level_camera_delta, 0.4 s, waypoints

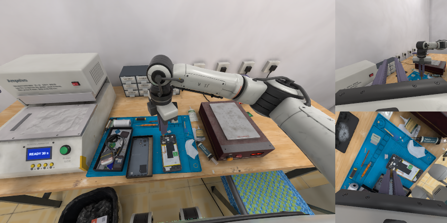R -20 389 272, -1 100 1, 47 1 -88, 9. L -370 127 195, 62 -1 79, 79 0 -62, 24. Base. Head -5 46. Camera 481, 0 72 70, 100 0 0

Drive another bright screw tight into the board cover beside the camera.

R500498500499487500491 L500500500
